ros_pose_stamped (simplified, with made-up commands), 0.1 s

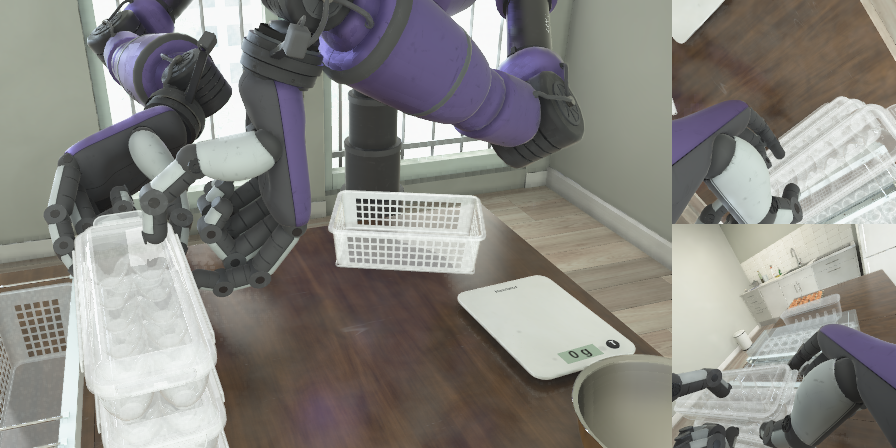R 973 247 185, 48 72 -50, 83 -56 0, 61, tips 26 23 218, 26 141 219, 11 79 110, -18 75 98, -39 73 89. L 981 344 209, 69 -50 -53, 43 -31 85, 32, tips 27 -42 202, 28 -123 204, 11 -76 130, -17 -70 116, -37 -68 105. Camera 1415 884 590, -73 -52 -45, -58 82 -1
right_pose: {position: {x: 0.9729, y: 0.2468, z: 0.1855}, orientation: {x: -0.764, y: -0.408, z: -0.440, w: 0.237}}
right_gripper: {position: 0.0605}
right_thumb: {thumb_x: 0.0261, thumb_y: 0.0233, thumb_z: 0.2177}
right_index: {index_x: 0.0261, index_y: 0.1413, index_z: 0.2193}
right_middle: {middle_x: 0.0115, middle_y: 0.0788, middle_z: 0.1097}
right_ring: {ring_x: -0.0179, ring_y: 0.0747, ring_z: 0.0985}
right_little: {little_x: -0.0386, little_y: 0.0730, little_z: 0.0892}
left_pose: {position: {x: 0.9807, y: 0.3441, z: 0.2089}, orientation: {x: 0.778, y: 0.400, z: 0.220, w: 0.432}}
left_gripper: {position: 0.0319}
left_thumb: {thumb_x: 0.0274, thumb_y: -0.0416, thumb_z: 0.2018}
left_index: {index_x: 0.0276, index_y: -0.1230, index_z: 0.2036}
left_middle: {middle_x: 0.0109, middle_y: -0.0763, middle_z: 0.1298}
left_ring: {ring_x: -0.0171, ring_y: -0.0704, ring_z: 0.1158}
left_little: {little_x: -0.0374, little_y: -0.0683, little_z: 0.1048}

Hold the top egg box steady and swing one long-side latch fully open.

right_pose: {position: {x: 0.9729, y: 0.2468, z: 0.1857}, orientation: {x: -0.764, y: -0.408, z: -0.441, w: 0.237}}
right_gripper: {position: 0.0456}
right_thumb: {thumb_x: 0.0283, thumb_y: 0.0591, thumb_z: 0.2125}
right_index: {index_x: 0.0294, index_y: 0.1065, index_z: 0.2143}
right_middle: {middle_x: 0.0115, middle_y: 0.0788, middle_z: 0.1096}
right_ring: {ring_x: -0.0184, ring_y: 0.0753, ring_z: 0.0982}
right_little: {little_x: -0.0372, little_y: 0.0725, little_z: 0.0894}
left_pose: {position: {x: 0.9877, y: 0.3399, z: 0.2086}, orientation: {x: 0.778, y: 0.401, z: 0.221, w: 0.431}}
left_gripper: {position: 0.0320}
left_thumb: {thumb_x: 0.0280, thumb_y: -0.0410, thumb_z: 0.2026}
left_index: {index_x: 0.0275, index_y: -0.1229, index_z: 0.2035}
left_middle: {middle_x: 0.0100, middle_y: -0.0764, middle_z: 0.1301}
left_ring: {ring_x: -0.0172, ring_y: -0.0708, ring_z: 0.1158}
left_little: {little_x: -0.0371, little_y: -0.0683, little_z: 0.1051}
